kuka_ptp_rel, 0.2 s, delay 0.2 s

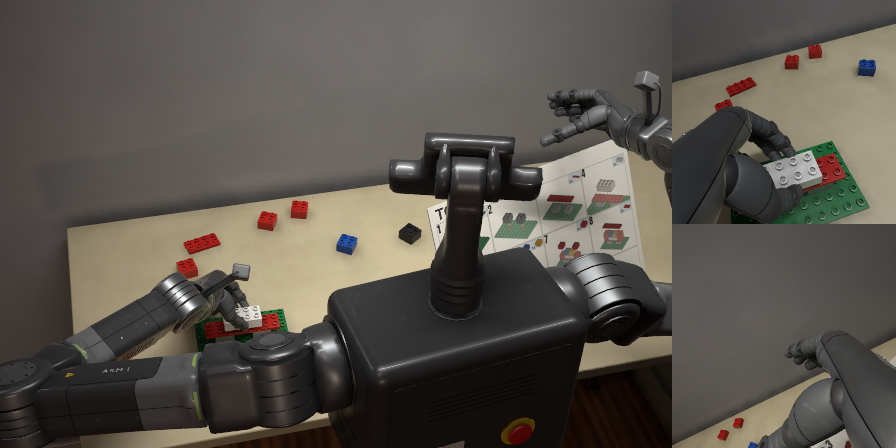R joints 14 57 48 136 81 -86 87, 370 -335 384, 51 74 -43, 82 -57 -1, 96, tips 15 -12 123, 21 106 124, 4 106 125, -13 107 122, -28 104 102. L joints 66 73 -85 127 47 -35 74, 408 179 58, -4 -48 -88, -100 10 -1, 26, tips 14 -25 124, 24 -65 126, 6 -66 125, -10 -43 56, -22 -42 51. Torso joints 249. Base. Camera -701 433 1297, 69 -26 -67, -33 -94 3

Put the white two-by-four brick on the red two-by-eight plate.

L: PTP_REL {A1 -0.40, A2 -0.15, A3 -0.05, A4 -0.17, A5 -0.60, A6 0.21, A7 0.29}
L: GRIP(10.2)
